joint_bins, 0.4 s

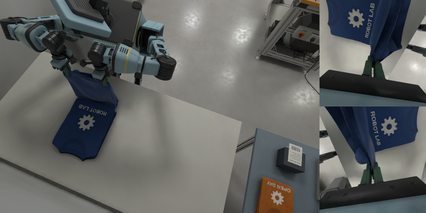R joints 145 33 -83 112 -70 100 -7, 429 -114 288, 14 -1 -99, 99 -2 14, 7. L joints 146 31 -84 111 -70 99 -8, 430 101 288, 14 0 -99, -99 1 -14, 6. Torso joints 366. Base. Camera 877 499 1159, -42 -8 -91, -28 96 4

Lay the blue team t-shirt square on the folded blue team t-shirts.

127 128 127 128 127 127 128 15 127 128 127 128 127 127 127 15 128 128 128 128
